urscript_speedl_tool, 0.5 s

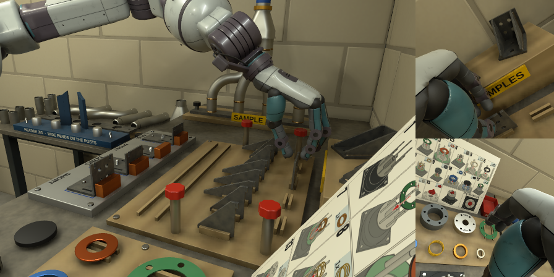R -342 -26 209, 0 100 0, 70 0 -71, 119, tips 21 -14 152, 30 130 154, 6 130 155. L 182 214 557, 13 99 -6, -92 15 37, 14, tips 21 -41 153, 30 -75 155, 5 -75 154. Base. Camera 295, 1 33 94, 100 -2 0

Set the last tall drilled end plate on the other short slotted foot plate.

speedl(in_tool([0.000, 0.000, 0.000, 0.00, 0.00, 0.00]), a=5) # right
rq_move(0) # right
set_thumb([0.000, 0.000, 0.000]) # right
set_index([0.000, 0.000, 0.000]) # right
set_middle([0.000, 0.000, 0.000]) # right
speedl(in_tool([0.000, 0.002, 0.029, 0.00, 0.00, 0.00]), a=5) # left
rq_move(224) # left
set_thumb([0.000, 0.000, 0.000]) # left
set_index([0.000, 0.000, 0.000]) # left
set_middle([0.000, 0.000, 0.000]) # left
set_base([0.000, 0.000, 0.000])
